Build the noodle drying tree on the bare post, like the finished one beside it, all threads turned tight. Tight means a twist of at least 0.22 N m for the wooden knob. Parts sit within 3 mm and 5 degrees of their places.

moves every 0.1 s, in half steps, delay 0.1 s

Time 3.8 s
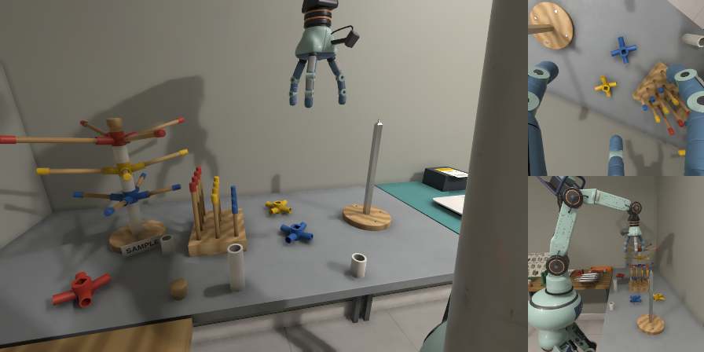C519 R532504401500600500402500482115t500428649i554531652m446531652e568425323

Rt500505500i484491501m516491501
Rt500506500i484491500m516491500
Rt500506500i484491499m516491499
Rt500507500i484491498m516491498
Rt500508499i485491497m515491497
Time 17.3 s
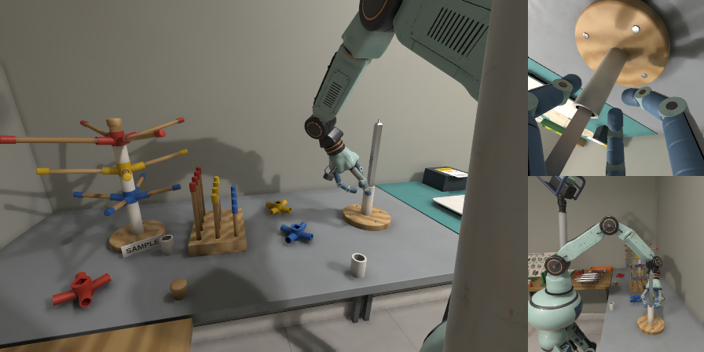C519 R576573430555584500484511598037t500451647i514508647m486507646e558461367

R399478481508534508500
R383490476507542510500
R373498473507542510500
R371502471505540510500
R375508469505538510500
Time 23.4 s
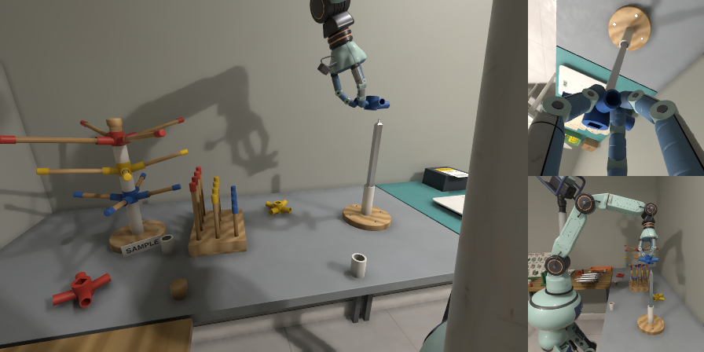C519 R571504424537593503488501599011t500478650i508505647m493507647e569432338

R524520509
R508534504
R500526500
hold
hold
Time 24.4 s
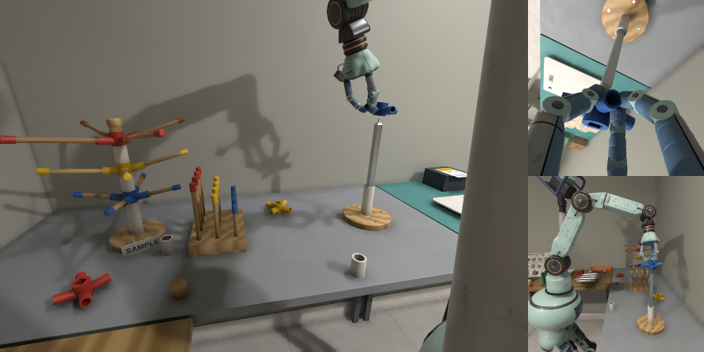C519 R576512426534594509487495599011t500478650i508505647m493507647e571431337

R500522500
R500522500500500500500
R500522500
R498524500
R498524500500500502500
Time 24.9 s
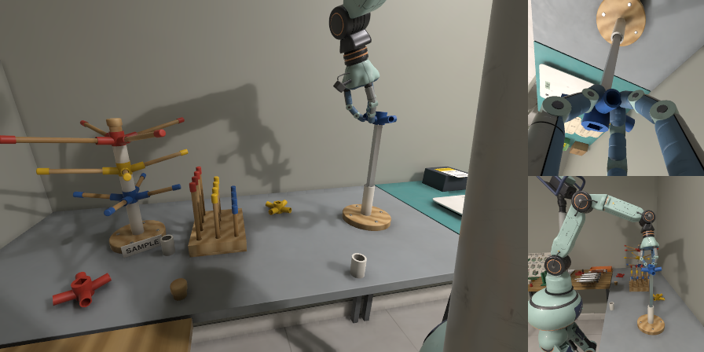C519 R576519426533594509488494599011t500478650i508505647m493507647e570432339

R498526500
R500526500500500502500
R500528502
R500534500500500502500
R500544500
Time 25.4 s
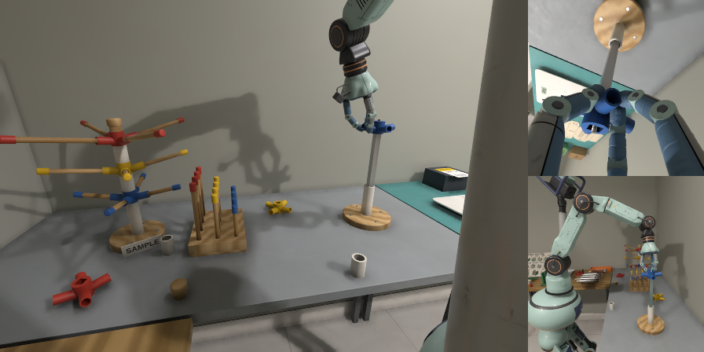C519 R576527426532594509488494599011t500478650i508505648m493506647e570434341

R500562500500500502500
R500578502
R500586502500500502500
R500586502
R500586500500500504500
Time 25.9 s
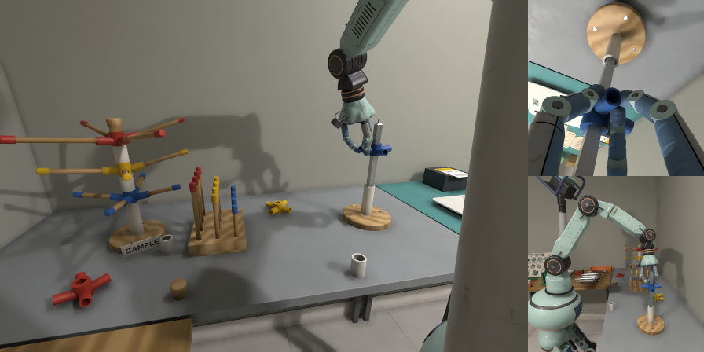C519 R576548426530595509488495599011t500478651i508505648m493506647e569440349

R500586502
R500566502
R498548500
R500532500
R500524500
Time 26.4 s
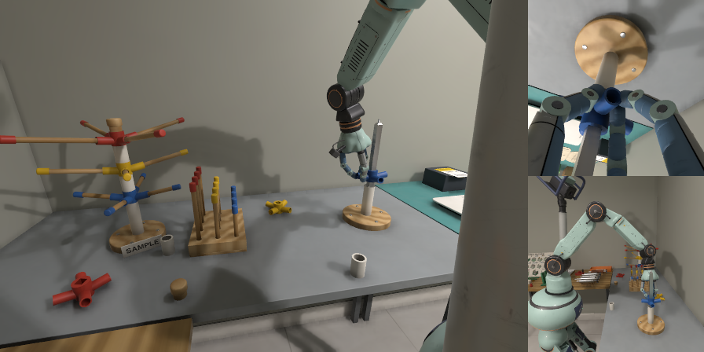C519 R576565426529595509488494599011t500478651i508504648m493506647e568446356

hold
hold
R500500500
hold
Rt500498499i504503500m496503500
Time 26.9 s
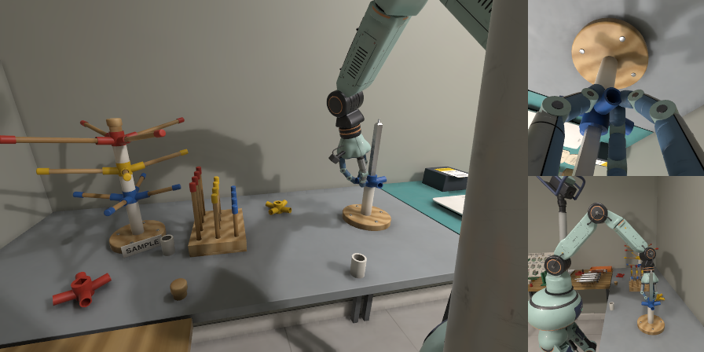C519 R576566426529595509488494599011t500478651i508504648m493506647e568447357

Rt500494499
Rt500495498i504502500m495502500
Rt500495498i505502500m495501500
Rt500493499i502501500
Rt500492499m498500500
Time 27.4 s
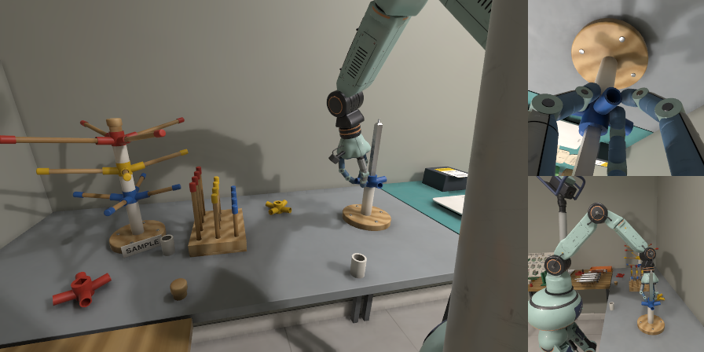C519 R576566426529595509488494599023t500471648i513507647m488508646e568447357

Rt500491499
Rt500491499i500500499
Rt500490499
Rt500489499
Rt500493499
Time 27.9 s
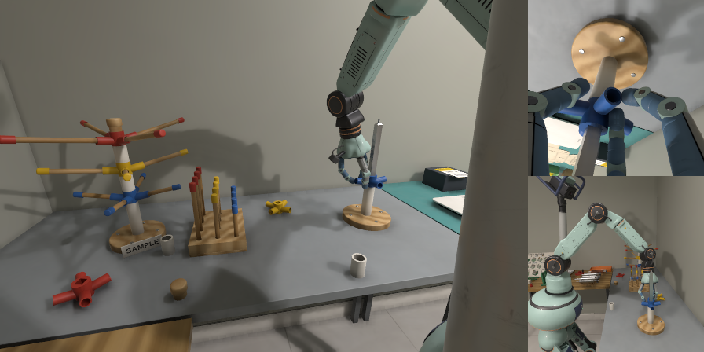C519 R576566426529595509488494599034t500455647i513508646m487508646e568447357

hold
Rt500499500
R498498500
R494482500
R490464499
R486454497
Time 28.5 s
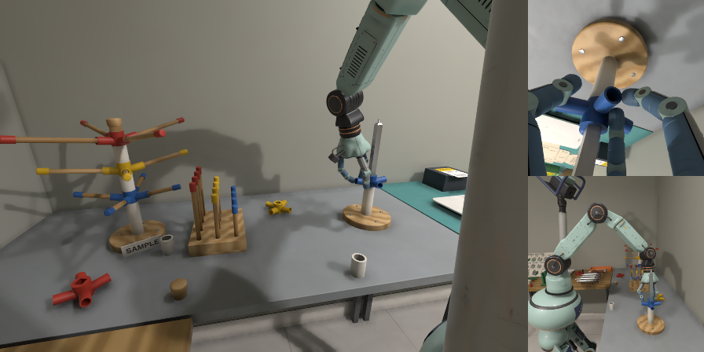C519 R575563426529595509488494599037t500451647i513508646m487508646e568445355

R482454495500502500500
R477462485498512498500
R470476470494524498500
R463496450492540496500
R460514432490554493500
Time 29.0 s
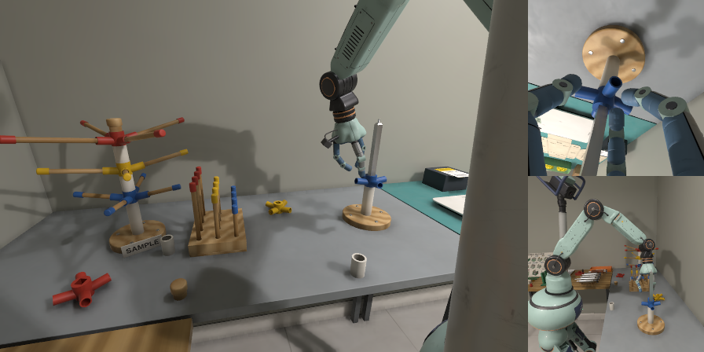C519 R569554421531595503501497600037t500451647i513508646m487508646e565442351

R456528418487562489500
R457534410485564487500
R459542404485564487500
R461546400485564485500
R465550404485564483500
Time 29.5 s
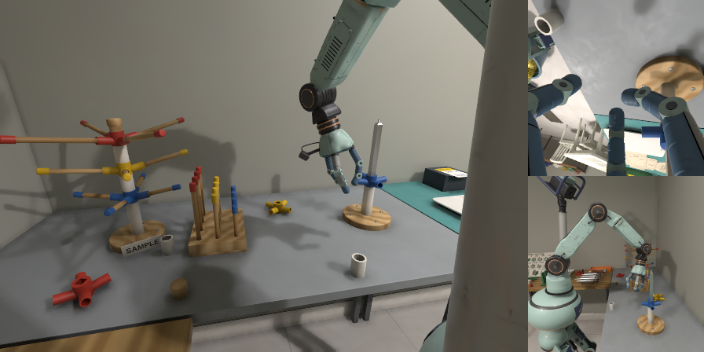C519 R557563396534590472556504583037t500451647i513508646m487508646e557447354

R473550414487560481500
R486552427491550485500
R499550444494534492500
R508542462496516496500
R511536475
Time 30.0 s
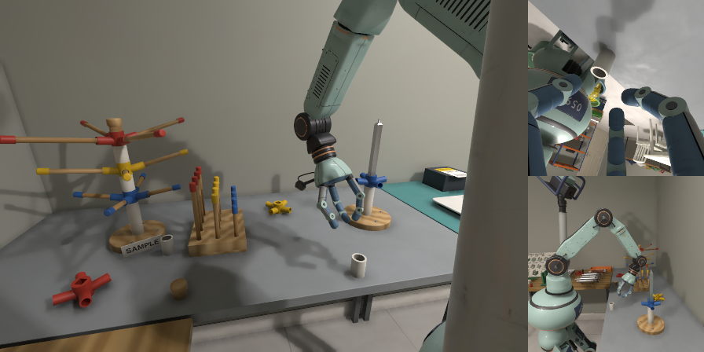C519 R553576375529582451586500551037t500451647i513508646m487508646e554454360

R507520488
hold
hold
R504514492
R509528484
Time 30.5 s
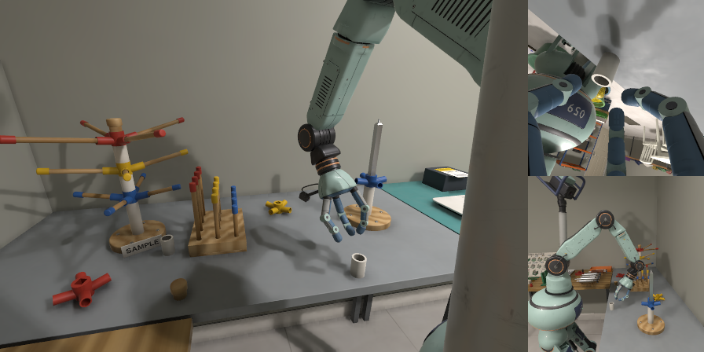C519 R554580373529582450586500550037t500451647i513508646m487508646e554455361

R513534479
R515536477502500500500
R513536477
R511534477
R509526482
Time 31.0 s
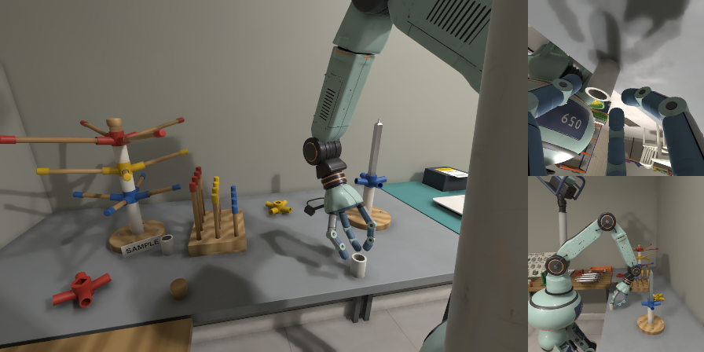C519 R558590366529582451586500550037t500451647i513508646m487508646e554459364

R505518486
R502510492
hold
hold
Rt500511500i495497500m505496500
Rt500508502
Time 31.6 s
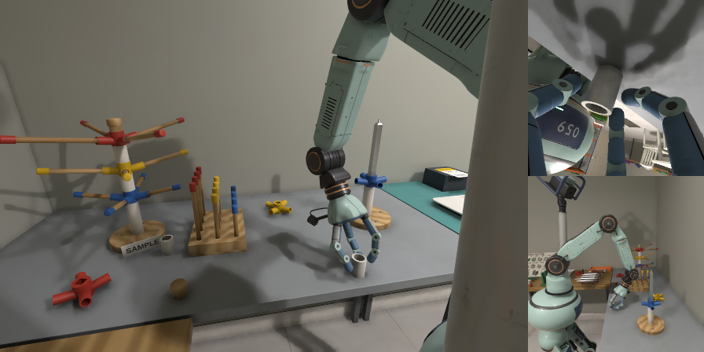C519 R559593364529582451586500550037t500451647i513508646m487508646e553460364

Rt500507503i495497500
Rt500507503i496498500m503498500
Rt500508502m502499500
Rt500510501
Rt500511500i498497499m503498499
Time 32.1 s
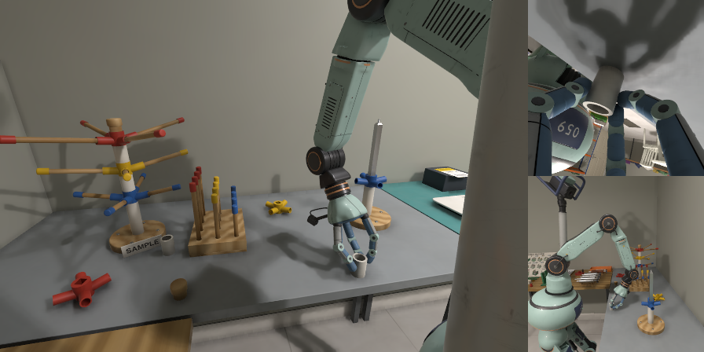C519 R559593364529582451586500550022t500463651i508506647m492506647e553460364

Rt500512500i497495498m504496498
Rt500513499i496493497m506493497
Ri495491496m506491496
R500502500i495488495m507488495
Ri494487494m506487494
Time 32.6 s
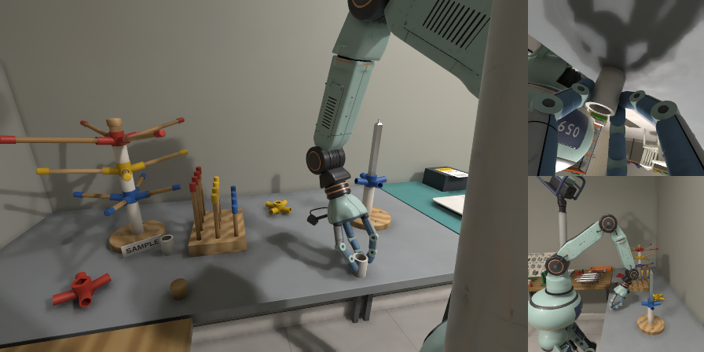C519 R559592364529582451586500550020t500465652i508506648m493506648e554460364

R500498500
R500482500
R500460500500500500500
R504438506498494502500
R507424518498486502500
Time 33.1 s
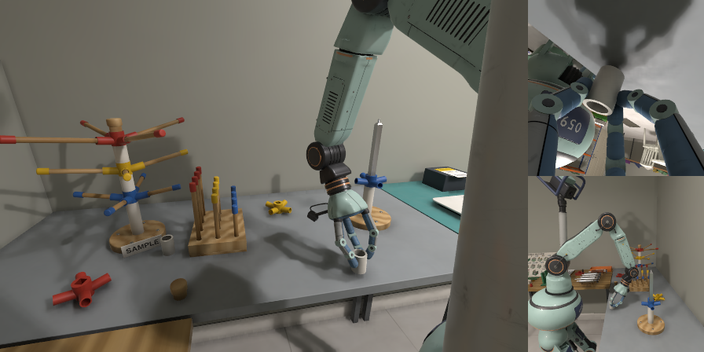C519 R559586365529582451586500551020t500463653i508504647m493503647e555454360

R514410539496476502500
R521396557496466504500
R526394568496460502500
R528398572496460502500
R528396576498460500500
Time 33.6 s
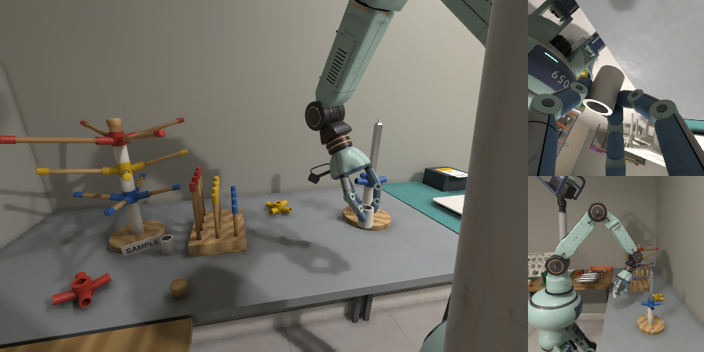C519 R564560378539582458568505573020t500463653i508504647m493503647e560442350

R530396574500462500500
R530396572502464500500
R530396572502464498500
R530398572502462498500
R530398572502462498500
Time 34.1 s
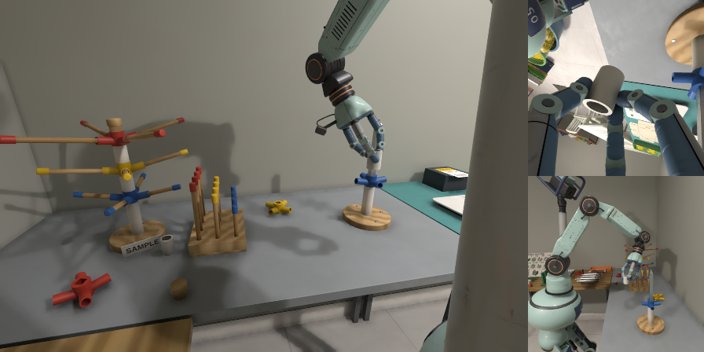C519 R572531399550583475539504592020t500463653i508504647m493503647e565435342

R532400574502460498500
R534406576502456498500
R534414578504454498500
R532428576506454496500
R525460561504464496500
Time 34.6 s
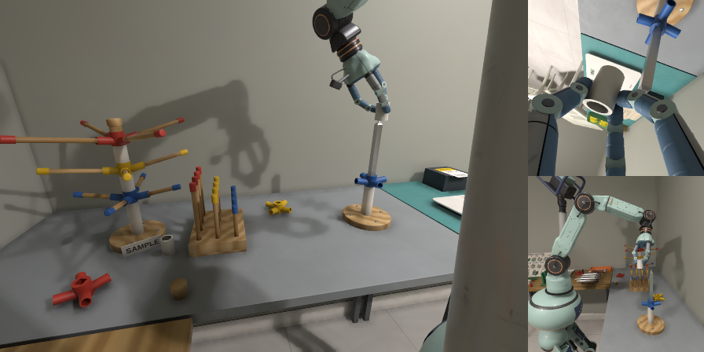C519 R581506420556583499500502600020t500463653i508504647m493503647e568433339

R518490543504474496500
R509518524502486498500
R502532508
R498526500
hold
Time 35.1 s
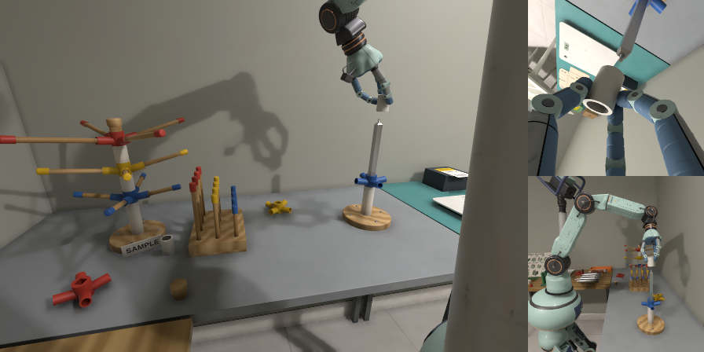C519 R585507429556582509484500599020t500463653i508504647m493503647e568434340

R500500500502500500500
hold
hold
R498508502496500502500
R498516506492500506500
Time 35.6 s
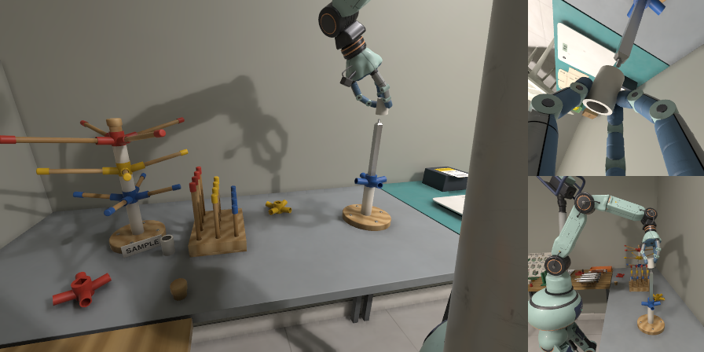C519 R584508429556582509484501599020t500463653i508504647m493503647e568434341

R498520506492500506500
R500522504494500504500
R500522502
R500524500
R500524500
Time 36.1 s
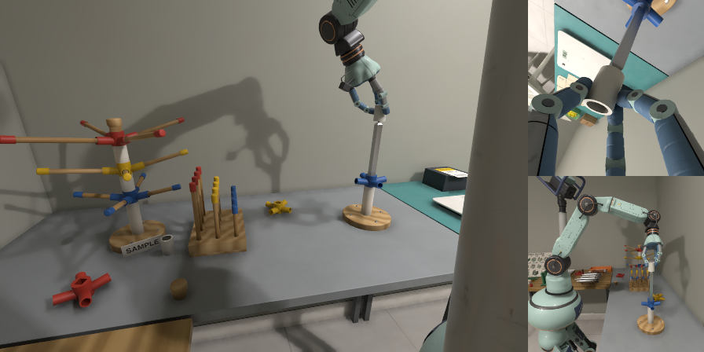C519 R584513430553584505484505599020t500463653i508504647m493503647e568436344

R500526500
R500528500
R500532500
R500546500
R500566500
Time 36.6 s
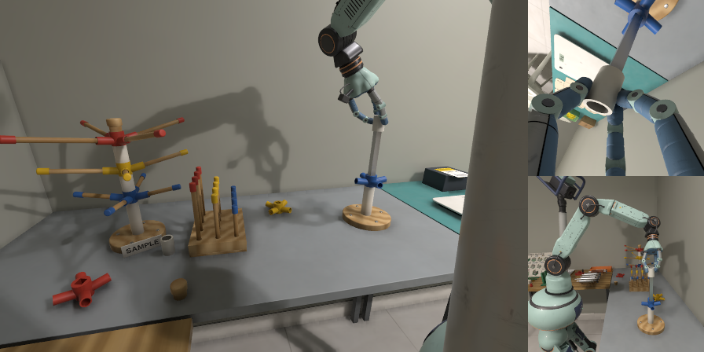C519 R584522430553584505484505599020t500463653i508504647m493503647e568438347

R500580502
R500586502
R498586500
R498582500
R500564500
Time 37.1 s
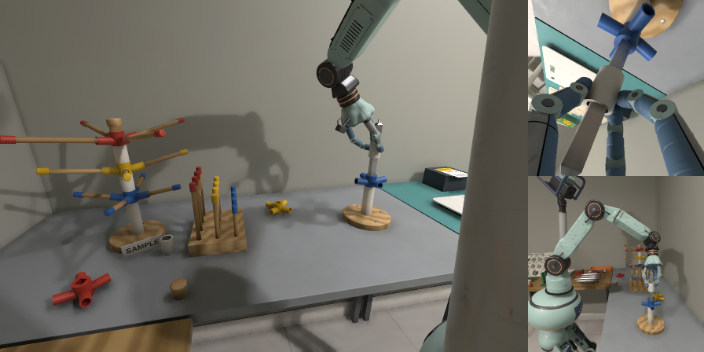C519 R584546430554584505484505599020t500463653i508504647m493503647e566445355

R500542500
R500528500
R500520500
R500512500
hold
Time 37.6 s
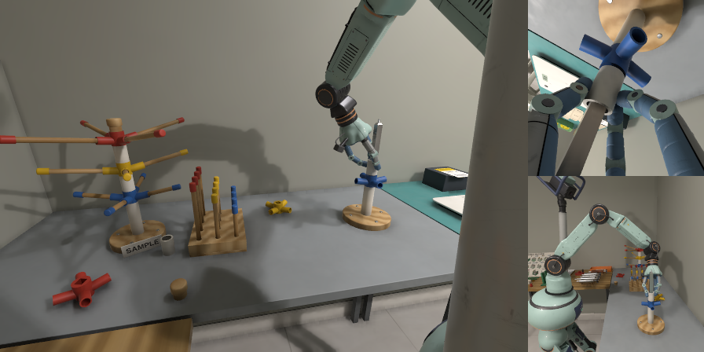C519 R584554430553584505484505599020t500463653i508504647m493503647e565448358

hold
Rt500495499i505503500m495503500
Rt500490499
Rt500491498m495503500
Rt500491498i506504500m495503500
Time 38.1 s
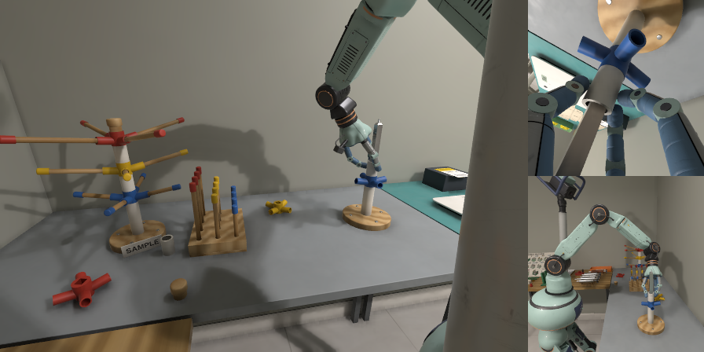C519 R584554430553584505484505599031t500455652i512506647m489505647e565448358

Rt500494497i502502500
Rt500495496m498502500
Rt500498497i499500500m500501500
Rt500501498
hold
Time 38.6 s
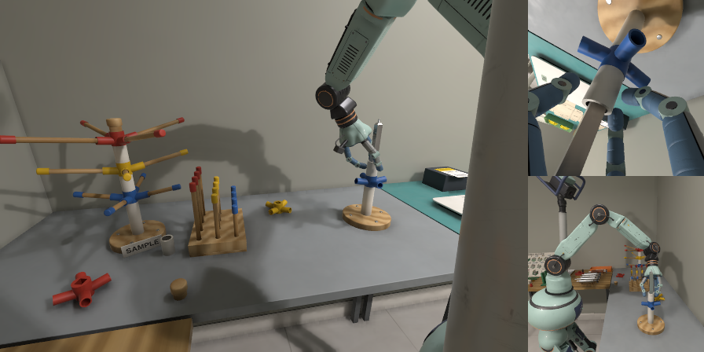C519 R584554430553584505484505599037t500451647i513507647m487508646e565448358

Rt500502499
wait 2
R490484499
R478466499
R472456499498500498500
R466458498498498500500
R448472499498492502500
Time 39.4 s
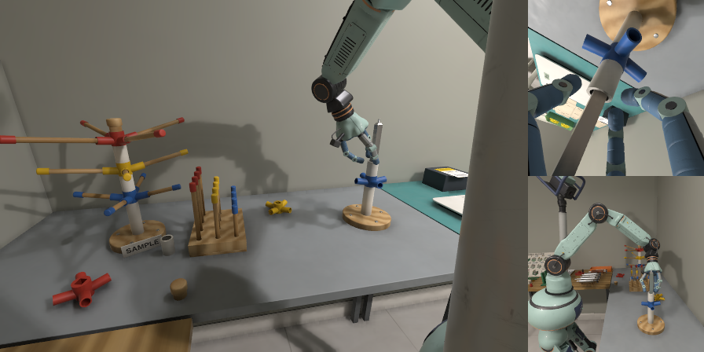C519 R578546429553584505483505598037t500451646i513507647m487508646e563446355

R430488498496484504500
R402510499494474506500
R384528500492468508500
R376540499494466508500
R374544497497466510500
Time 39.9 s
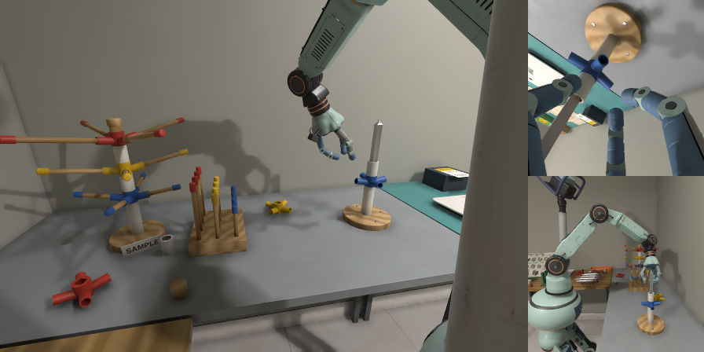C519 R554548429548587511462509592037t500451646i513507647m487508646e553448354

R380548494497468510500
R382552494497468512500
R380556494499466512500
R384558494499466512500
R388562494499464512500
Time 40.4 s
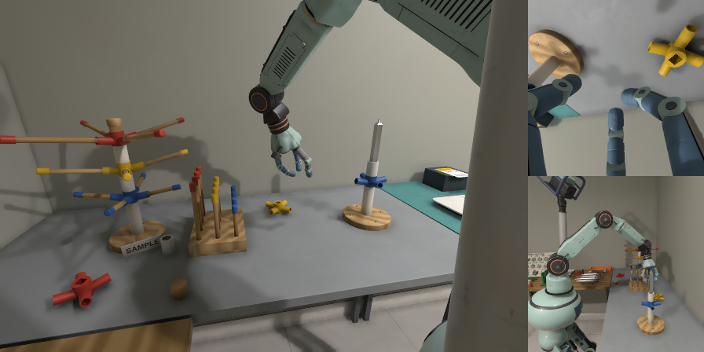C519 R521562428535591522435506576037t500451646i513507647m487508646e539457355

R400562497501464510500
R428560502502472508500
R458556508502480506500
R485548513
R503540514
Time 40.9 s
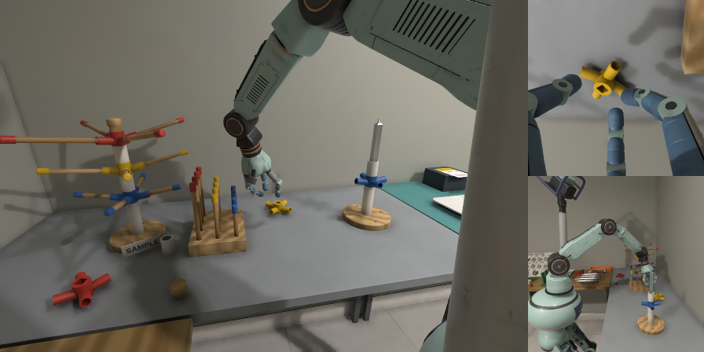C519 R500578429522593530418501557037t500451646i513507647m487508646e531467358

R508524508
hold
hold
hold
R504520508
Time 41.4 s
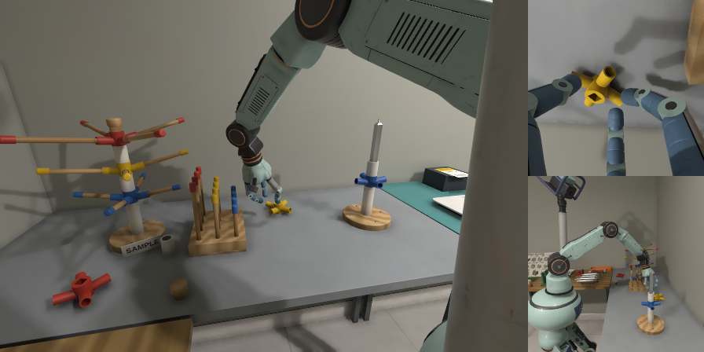C519 R501583430522593530418501557037t500451646i513507647m487508646e531469359

R509540515
R513550517502498500500
R513550515
R513540511
R512528509
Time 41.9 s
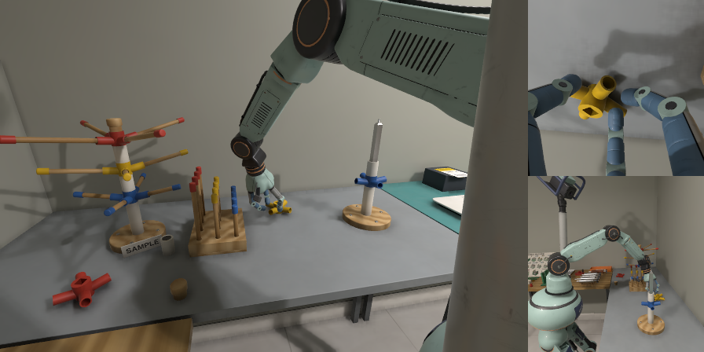C519 R504594433522593531417500556037t500451646i513507647m487508646e531477363

R508516504
hold
hold
hold
Rt500510501i495498500m504498500
Rt500506503
